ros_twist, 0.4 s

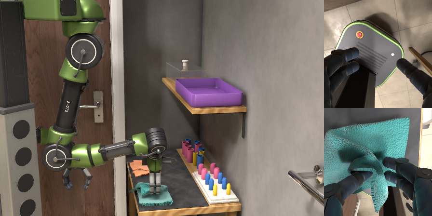R 290 -342 791, 2 3 -100, -73 -68 -4, 14, tips 0 -16 145, 12 15 147, -12 15 146. L 257 60 703, 0 0 -100, 45 -89 0, 56, tips 0 37 145, 12 -36 147, -12 -36 146. Base. Camera -868 -1265 1480, 77 59 -24, 61 -79 0

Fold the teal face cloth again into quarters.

right_twist: {linear: {x: -0.011, y: -0.012, z: -0.001}, angular: {x: -0.04, y: 0.06, z: 0.00}}
right_gripper: {position: 0.028}
right_thumb: {thumb_x: 0.000, thumb_y: -0.006, thumb_z: -0.001}
right_index: {index_x: 0.000, index_y: 0.006, index_z: -0.001}
right_middle: {middle_x: 0.000, middle_y: 0.009, middle_z: -0.001}
left_twist: {linear: {x: 0.000, y: 0.000, z: 0.000}, angular: {x: 0.00, y: 0.00, z: 0.00}}
left_gripper: {position: 0.056}
left_thumb: {thumb_x: 0.000, thumb_y: 0.000, thumb_z: 0.000}
left_index: {index_x: 0.000, index_y: 0.000, index_z: 0.000}
left_middle: {middle_x: 0.000, middle_y: 0.000, middle_z: 0.000}
cmd_vel: {linear: {x: 0.000, y: 0.000}, angular: {z: 0.000}}
